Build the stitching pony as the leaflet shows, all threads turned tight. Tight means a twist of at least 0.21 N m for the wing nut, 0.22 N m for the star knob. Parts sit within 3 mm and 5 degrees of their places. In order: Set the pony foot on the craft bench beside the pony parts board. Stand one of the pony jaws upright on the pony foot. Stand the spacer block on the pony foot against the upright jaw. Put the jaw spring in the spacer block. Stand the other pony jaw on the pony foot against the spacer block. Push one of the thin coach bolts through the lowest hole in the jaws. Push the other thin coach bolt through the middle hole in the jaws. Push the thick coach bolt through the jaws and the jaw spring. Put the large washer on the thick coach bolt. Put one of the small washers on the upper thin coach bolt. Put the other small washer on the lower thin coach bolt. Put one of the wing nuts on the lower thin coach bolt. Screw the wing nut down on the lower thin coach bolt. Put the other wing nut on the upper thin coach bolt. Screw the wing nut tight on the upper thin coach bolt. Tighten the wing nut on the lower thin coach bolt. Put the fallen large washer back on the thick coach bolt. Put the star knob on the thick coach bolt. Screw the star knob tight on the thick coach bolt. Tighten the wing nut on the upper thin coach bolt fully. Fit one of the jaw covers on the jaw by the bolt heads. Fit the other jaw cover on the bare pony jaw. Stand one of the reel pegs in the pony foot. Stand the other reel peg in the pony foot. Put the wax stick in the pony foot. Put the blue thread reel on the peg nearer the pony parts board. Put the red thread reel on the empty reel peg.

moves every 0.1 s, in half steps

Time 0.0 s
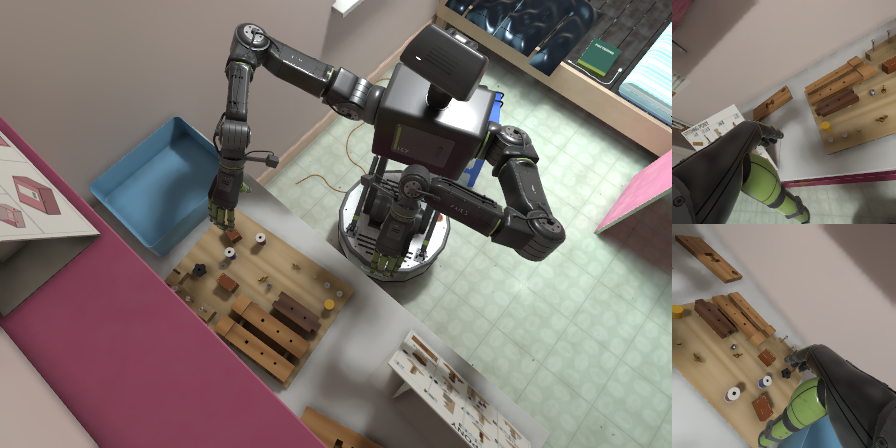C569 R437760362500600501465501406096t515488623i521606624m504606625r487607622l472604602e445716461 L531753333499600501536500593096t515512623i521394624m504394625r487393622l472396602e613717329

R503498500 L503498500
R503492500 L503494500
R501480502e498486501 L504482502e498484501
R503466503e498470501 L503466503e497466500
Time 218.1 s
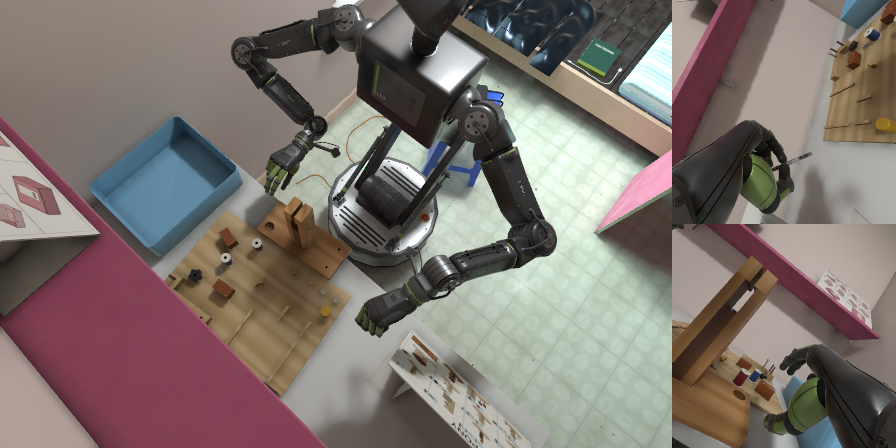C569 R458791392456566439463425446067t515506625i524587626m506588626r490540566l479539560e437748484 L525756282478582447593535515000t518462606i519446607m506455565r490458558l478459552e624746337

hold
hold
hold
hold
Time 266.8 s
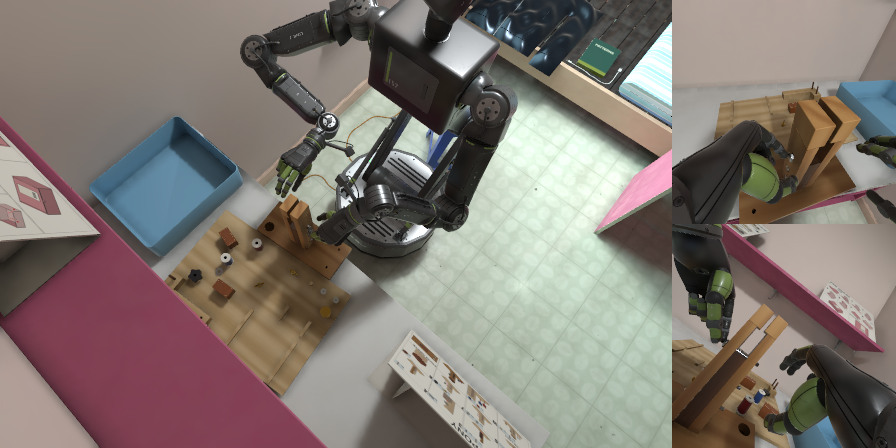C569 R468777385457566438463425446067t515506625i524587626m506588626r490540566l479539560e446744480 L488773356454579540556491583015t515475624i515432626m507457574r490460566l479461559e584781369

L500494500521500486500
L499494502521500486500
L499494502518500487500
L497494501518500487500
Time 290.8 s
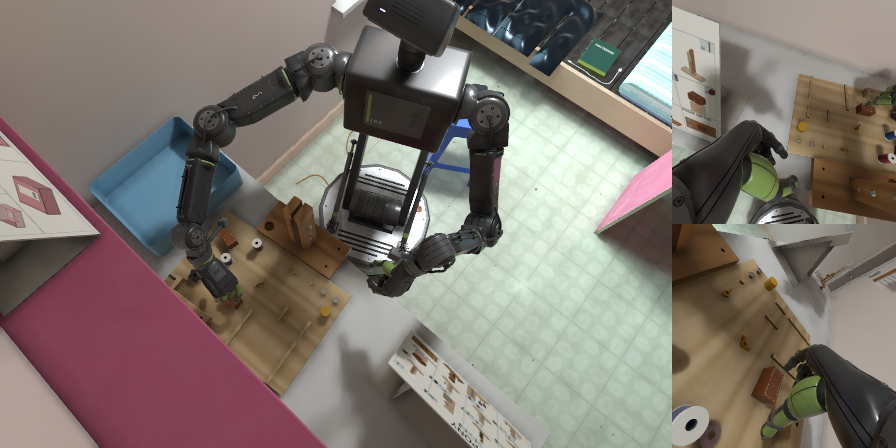C569 R423798316483597481578502438054t515498625i515589623m506543574r490540566l479539560e424733409 L526768320446571545515456588015t515475624i515432625m507457574r490460566l479461559e605773354

R456520574522522483500i501487483e484500535
R452520579521524481500i501489485e482498536
R458518567517524479500t500500497i501490489e487502530
R474528542514520482500t500505493i500497497
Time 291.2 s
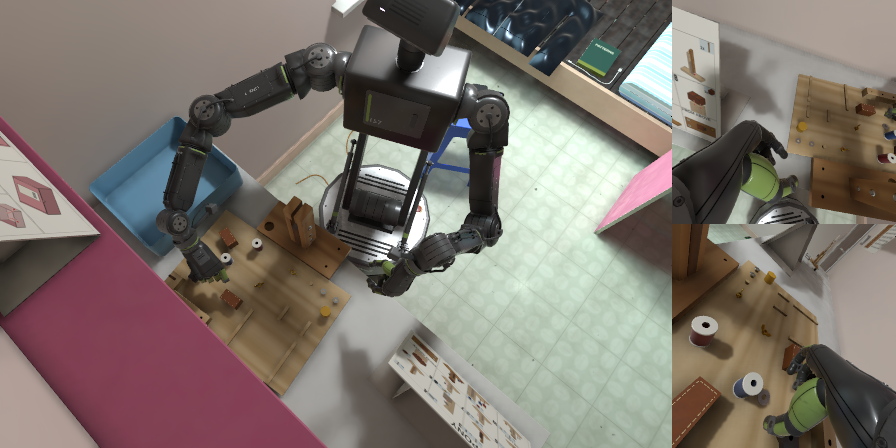C569 R413804332495600497566501425041t515504624i516575607m506543574r490540566l479539560e420733417 L526768320446571545515456588015t515475624i515432625m507457574r490460566l479461559e605773354

R492536513510516487500t501511485i501496500
R503524500505508494500t501511484
Rt500509488
Rt500502499i500499500
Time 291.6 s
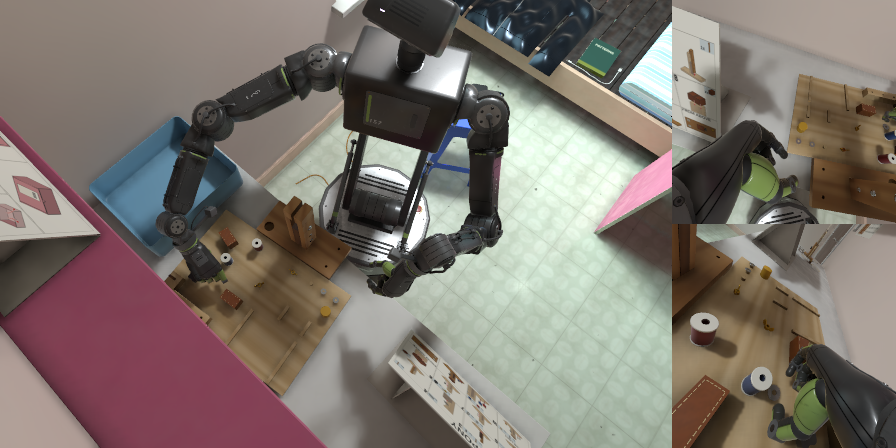C569 R413808333500600500562501422026t516517608i517572608m506543574r490540566l479539560e421736416 L526768320446571545515455588015t515475624i515432625m507457574r490460566l479461559e605773354

Rt499500501i500496499m500500499r500500499l500500499
R501498502t501503499i500499500m500500501r499500500l501500500
Rt500501498i500498499m501500500r500501500
Rt500504498i500496499m500500498r500501498l500501498
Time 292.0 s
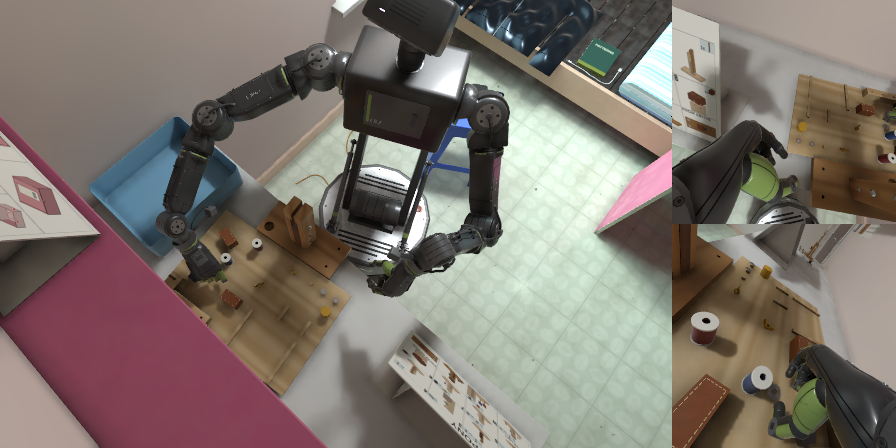C569 R413808333499600500562501422023t516519608i517570607m506543574r490540566l479539559e421736415 L526768320446571545515456588015t515475624i515432625m507457574r490460566l479461559e605773354

Rt501503499i500502501m500501500r500500501l500500501
R501506502t501503499i500503501m500500501l500500501
R501522502
R503530500
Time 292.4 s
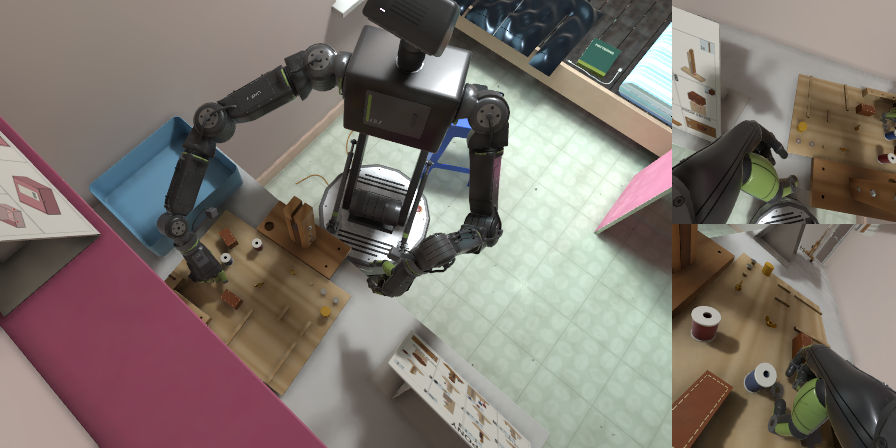C569 R413812333499600500562501422021t517522606i517572608m506543574r490540566l479539560e422737415 L526768320446571545515456588015t515475624i515432625m507457574r490460566l479461559e605773354

R503528500
R504518502
hold
R502500503
hold
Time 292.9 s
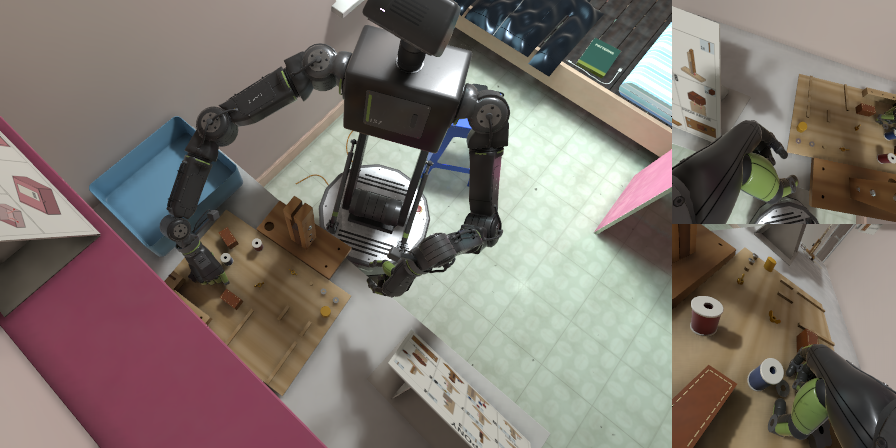C569 R413815333499600500562500422021t517522606i517572607m507543575r490540567l479539560e423740414 L526768320446571545515456588015t515475624i515432625m507457574r490460566l479461559e605773354

Ri499500501
Rt500505500i500495501
hold
hold
Ri500495500
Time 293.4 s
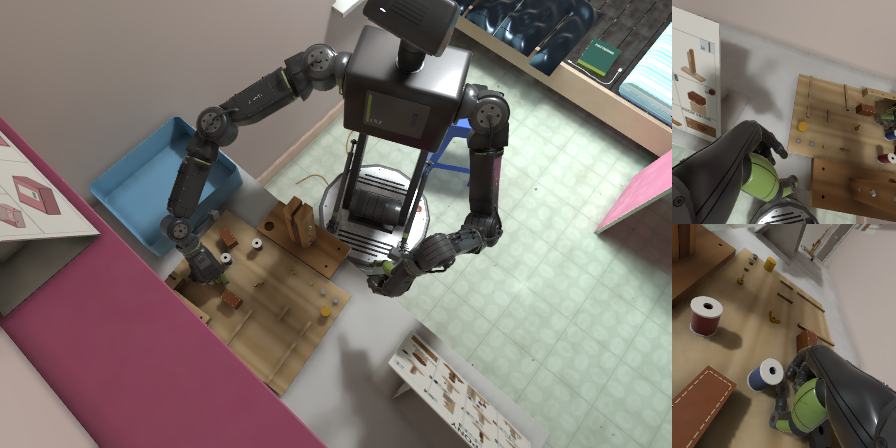C569 R413815333499600500562500422014t517527606i517568608m507543575r490540567l479539560e423740413 L526768320446571545515456588015t515475624i515432625m507457574r490460566l479461559e605773354

Rt500501500i500495500
Rt500497500i501495500
Rt500496500i501495501
Ri501496501
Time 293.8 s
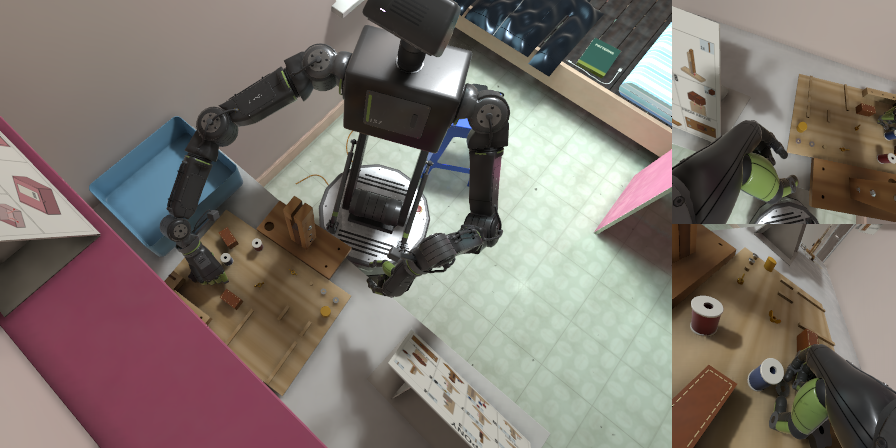C569 R413815333499600500562500422013t517525606i518561607m507543575r490540567l479539560e423740413 L526768320446571545515456588015t515475624i515432625m507457574r490460566l479461559e605773354

Ri500496500
Ri500495500
Ri500495500
hold
Rt500501500i500501500
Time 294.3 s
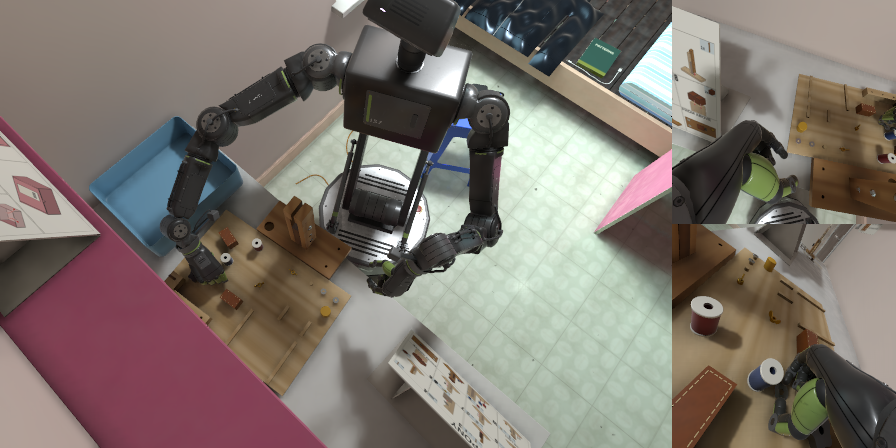C569 R413815333499600500562500422012t517523607i518557608m507543575r490540567l479539560e423740413 L526768320446571545515456588015t515475624i515432625m507457574r490460566l479461559e605773354

Rt500504499i500498499m500500498r500500498l500500498
Rt500505498m500500497r500500497
Rt500504499i501496499m500500497l501500497
Rm500500497r500500497
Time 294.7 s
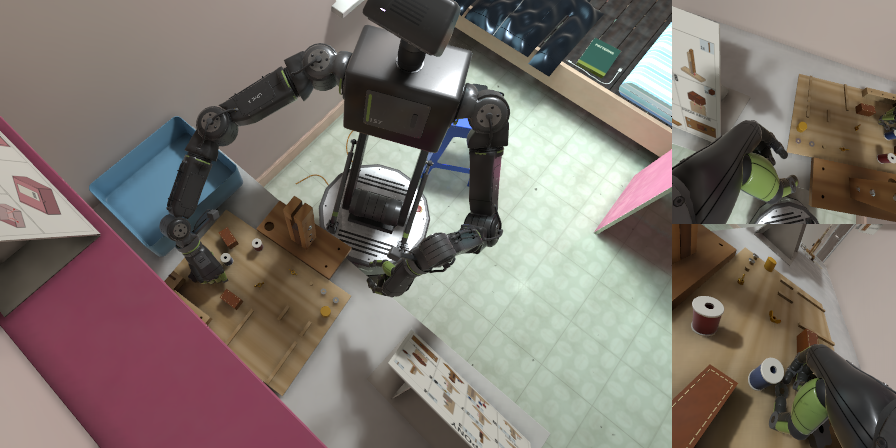C569 R413815333499600500562501422011t517525607i518558608m507543572r490540564l479539558e423740414 L526768320446571545515456588015t515475624i515432625m507457574r490460566l479461559e605773354

Rm500500497r500500497l501501497
Rm500500497
Rm500500497r500500497l500500498
Rm500500497r500500497l500500498
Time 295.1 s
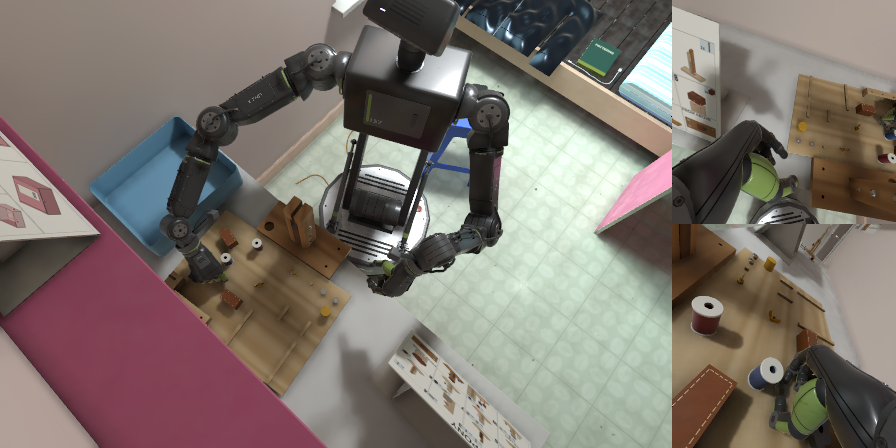C569 R413815333499600500562501422011t517526607i519558608m507544568r490540560l479540555e423740414 L526768320446571545515456588015t515475624i515432625m507457574r490460566l479461559e605773354

R503498500
R503492500m500500497r500501498l500501498
R504484499
R503476500
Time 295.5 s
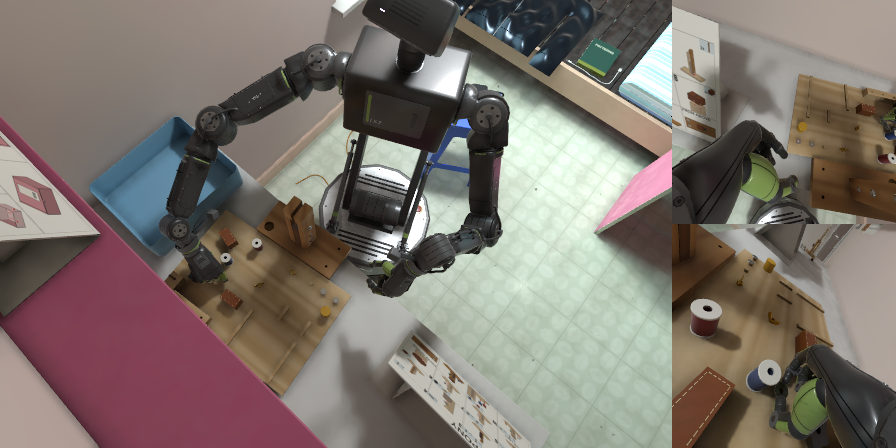C569 R413813333499600500563501422011t517526607i519559609m507544565r490541558l478541553e423739414 L526768320446571545515456588015t515475624i515432625m507457574r490460566l479461559e605773354

R502470503m500501499r500502499
R502466503
R503472500
hold
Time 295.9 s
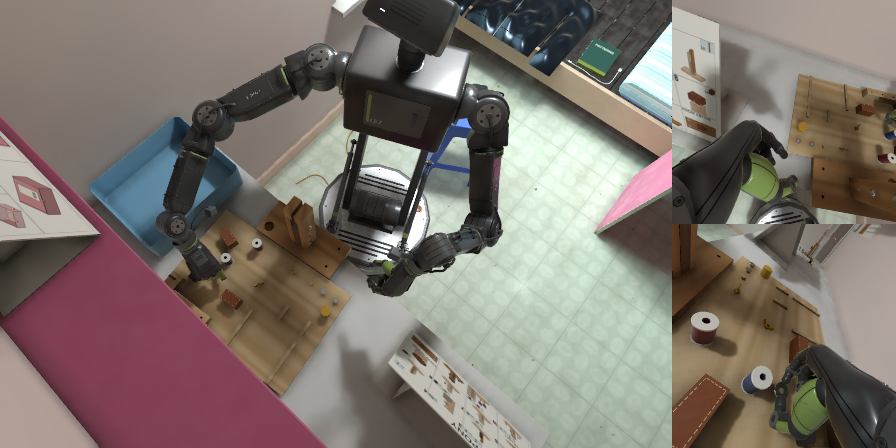C569 R413808333499600500562501422011t517526607i519559609m507545564r490542557l478541552e421736416 L526768320446571545515456588015t515475624i515432625m507457574r490460566l479461559e605773354

hold
hold
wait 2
Re504512502
Re506524501
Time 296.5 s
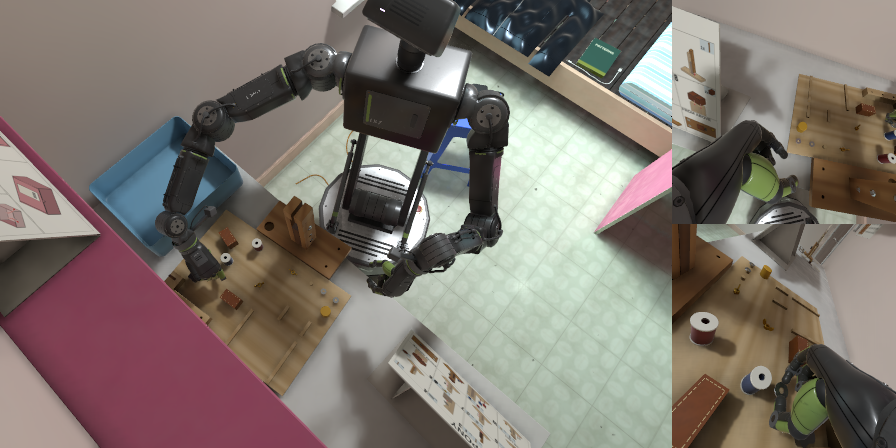C569 R413808333499600500562501422011t517526607i519559609m507545564r490542557l478541552e421737416 L526768320446571545515456588015t515475624i515432625m507457574r490460566l479461559e605773354

Re507528502
Re508528501
Re510528503
Re510528500
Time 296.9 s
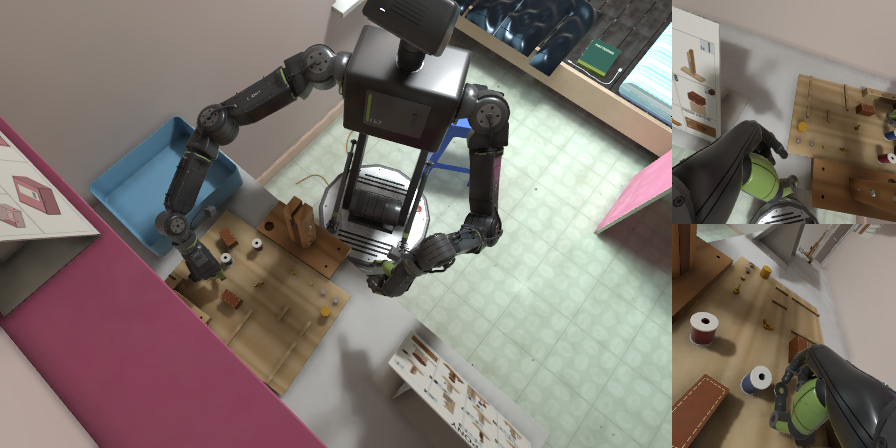C569 R413808333499600500562501422011t517526607i519559609m507545564r490542557l478541552e423743417 L526768320446571545515456588015t515475624i515432625m507457574r490460566l479461559e605773354

Re512530499
Re513528498
Re515528493
Re517528492
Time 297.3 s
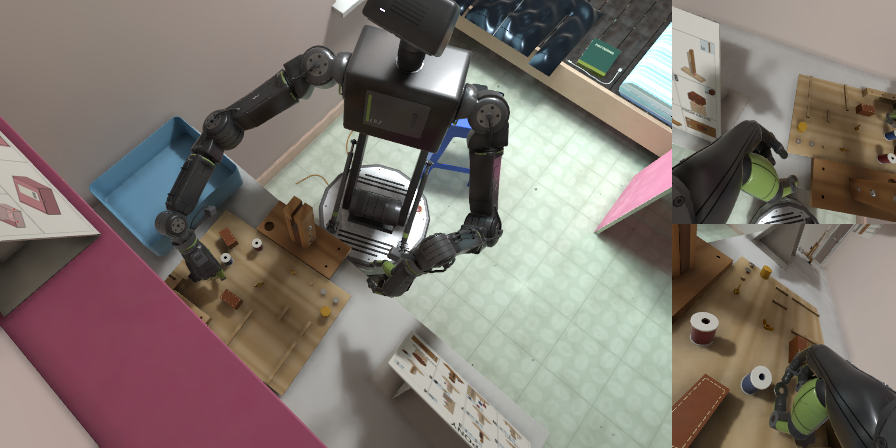C569 R413808333499600500563500422011t517526607i519559609m507545564r490542557l478541552e425749417 L526768320446571545515456588015t515475624i515432625m507457574r490460566l479461559e605773354

Re517528492
R502498503e517528492
Re518526491
Re520526487
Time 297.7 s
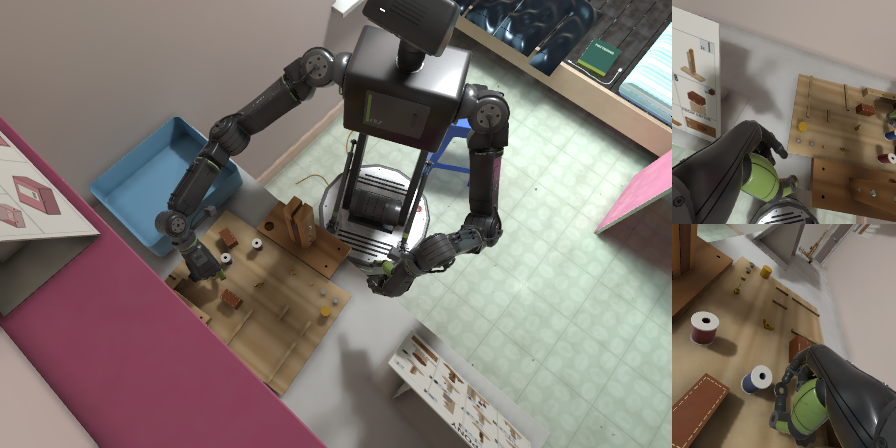C569 R413808333500600500563500422011t517526607i519559609m507545564r490542557l478541552e429755416 L526768320446571545515456588015t515475624i515432625m507457574r490460566l479461559e605773354

hold
Ri501494496
hold
R501496502
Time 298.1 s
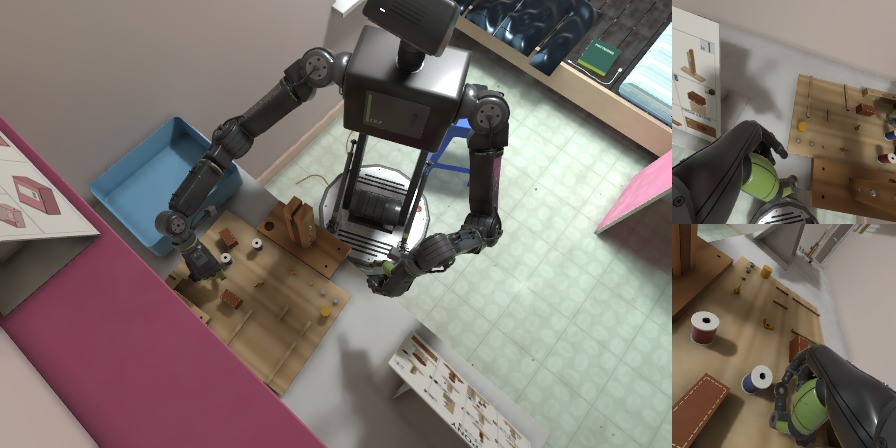C569 R413808333499600500563501422011t517526607i519559608m507545564r490542557l478541552e430757415 L526768320446571545515456588015t515475624i515432625m507457574r490460566l479461559e605773354

R501496502500502500500
L501498502
R500490503508504497500 L489492516495504504500
R495482506514508492500 L474486535490510507500
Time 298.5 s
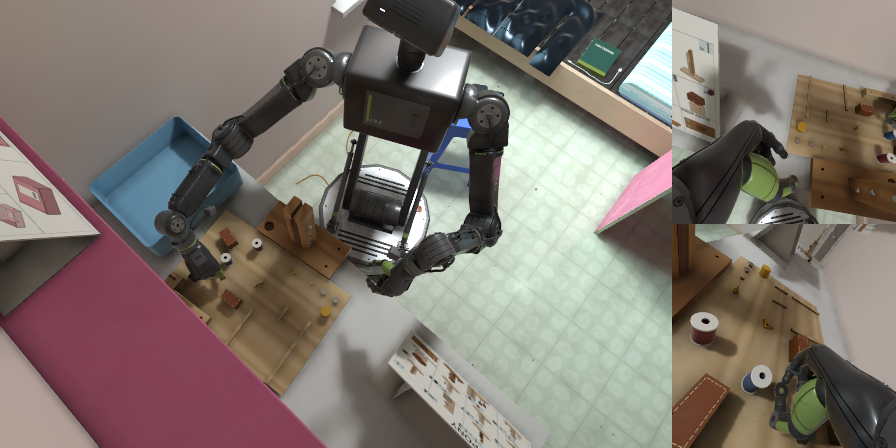C569 R413807333500600503561502421011t517526607i519559608m507545564r490542557l478541552e430756414 L525768321446571544516457589015t515475624i515432625m507457574r490460566l479461559e604773354

R492474509522512489500 L458488554486516508500
R491472512528516487500 L447496566483518511500
R497468512528518484500 L442506569481520515500
R504468515528518484500 L441516568481522515500
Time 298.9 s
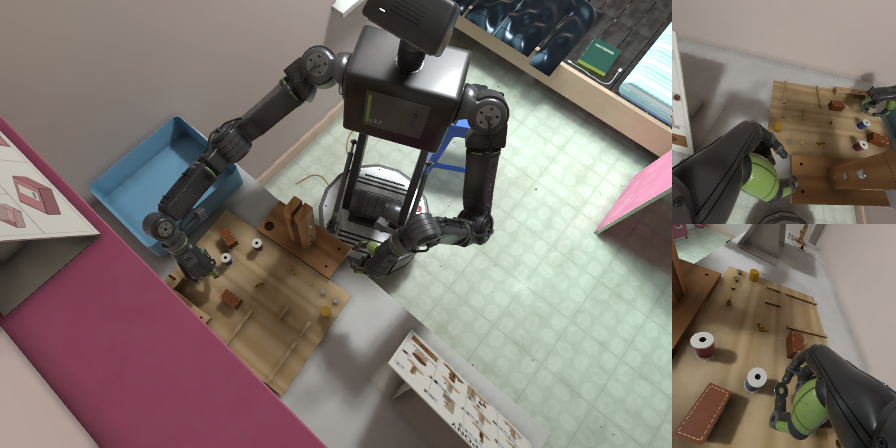C569 R411802336512597520553510416011t517526607i519559608m507545564r490542557l478541552e431750407 L514767334446572543531470590015t515475624i515432625m507457574r490460566l479461559e600777358

R509468516528518484500 L441520568480522513500
R517470515526518485500 L440520563480522513500
R522472516526520485500 L440516560481522515500e489516521
R525474516526522485500 L441514558481520515500e495504506
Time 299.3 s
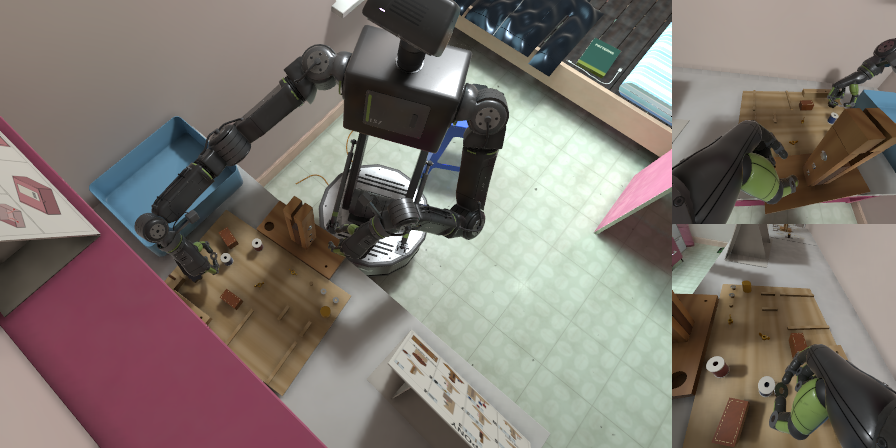C569 R414796339528589536542522412011t517526607i519559608m507545564r490542557l478541552e431745403 L500772347446573541547487587015t515475624i515432625m507457574r490460566l479461559e597782364

R528474517526522485500 L450506550484516512500e491502502
R532474519523522485500 L462502539487512510500e490498497
R535476519523522485500 L477498523492508506500e495494494
R536478521525524486500
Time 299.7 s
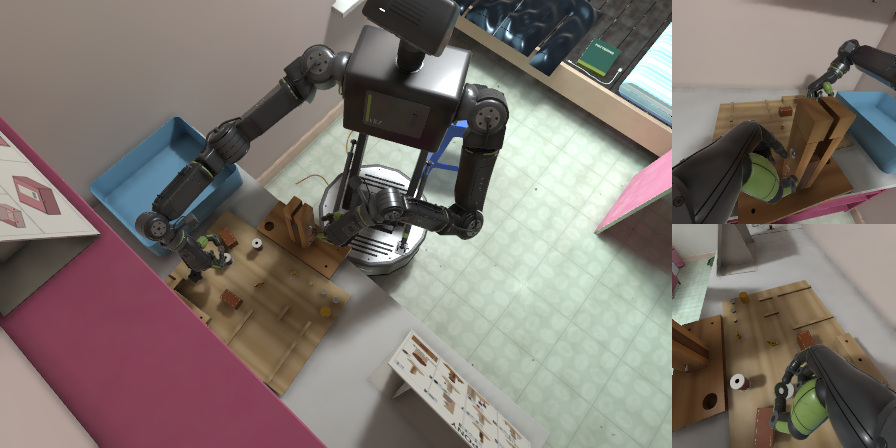C569 R421791343544578545531534411011t517526607i519559608m507545564r490542557l478541552e430746405 L491773356445574539556499583015t515475624i515432625m507457574r490460566l479461559e595782364

R539478518525524486500 L503498500
R539480521525524486500
R539480521525524486500
R539482521525526486500
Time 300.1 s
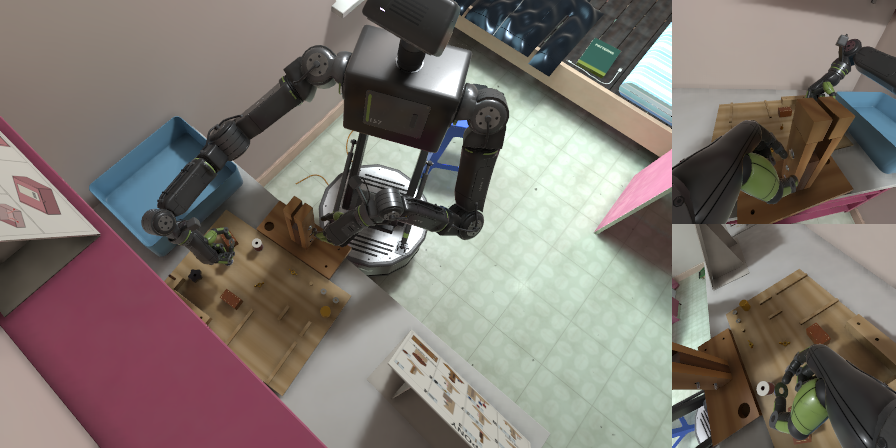C569 R430786347560563549519548414011t517526607i519559608m507545564r490542557l478541552e429751410 L491773355444574539556499583015t515475624i515432625m507457574r490460566l479461559e596782364

R540484520523526487500
R540486523523526487500e490516533
R539486521524526489500e488510534
R537486522526526488500
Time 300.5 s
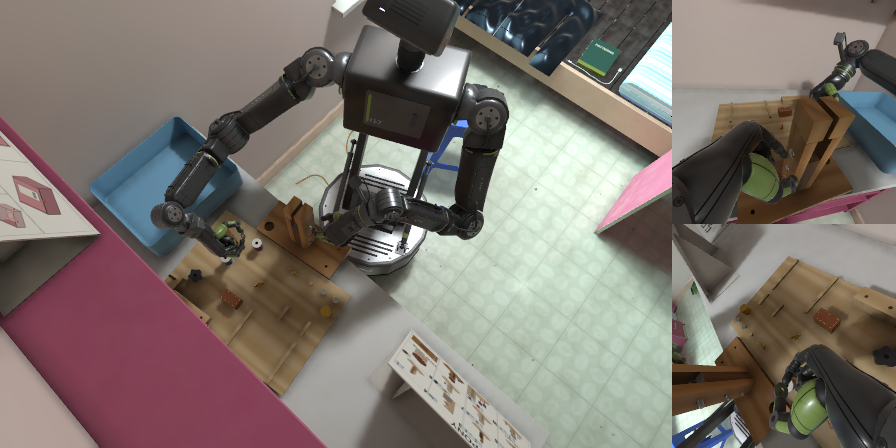C569 R438783351574549545507561421011t517526607i519559608m507545564r490542557l478541552e427755418 L491773355444574539556499583015t515475624i515432625m507457574r490460566l479461559e596782364

R537486522524526489500
R537488522524526489500
R534490522526526491500
R531490521526526491500
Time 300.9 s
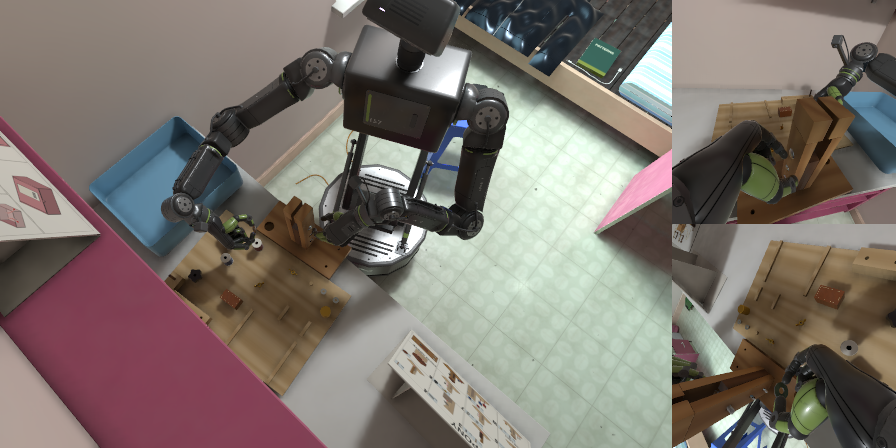C569 R446780355586535537498575434011t517526607i519559608m507545564r490542557l478541552e426758426 L491773355444574539556499583015t515475624i515432625m507457574r490460566l479461559e595782364

R530492523526526491500
R530492523526524491500
R530492523527524492500
R527492522527524492500
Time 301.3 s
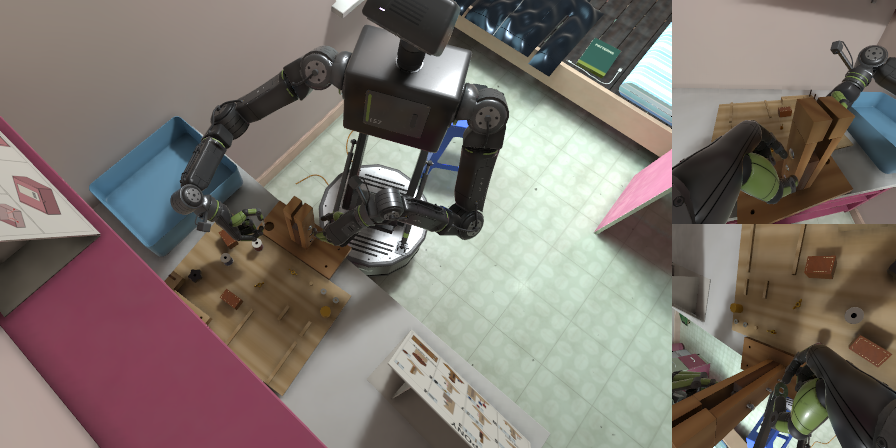C569 R453778360594523526492587451011t517526607i519559608m507545564r490542557l478541552e425759433 L491773355444574539556499583015t515475624i515432625m507457574r490460566l479461559e595782364

R526494521527524492500
R523496520527524492500
R523496520527522492500
R520494520527522492500
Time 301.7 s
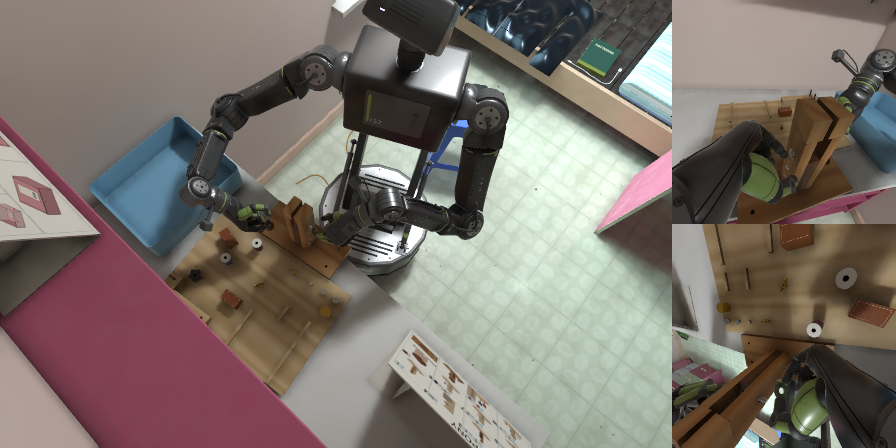C569 R458777363598513512491595471011t517526607i519559608m507545564r490542557l478541552e424759440 L491773355444574539556499583015t515475624i515432625m507457574r490460566l479461559e595782364

R520496520530522493500
R517496519530522493500
R516496518528522491500
R516498518528522491500
